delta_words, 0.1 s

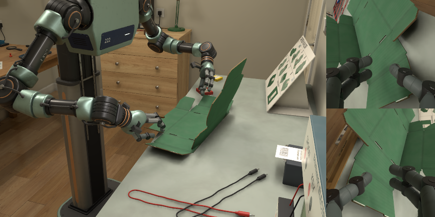R -24 532 1002, 62 57 54, 67 -75 3, 25, tips 0 -22 145, 12 21 146, -12 21 146. L 191 532 1399, -13 56 -82, -33 75 57, 26, tips 0 22 145, 12 -21 146, -12 -21 147. Base. Camera 601, 0 41 91, 100 0 0

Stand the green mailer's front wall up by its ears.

R left 35 down 4 away 37 tipnear 13 ccw 13 tipright 14 close 1t500500500i500500500m500500500 L left 46 down 4 away 10 tipnear 3 cw 13 tipright 19 close 1t500499500i500500500m500500500 B500500500
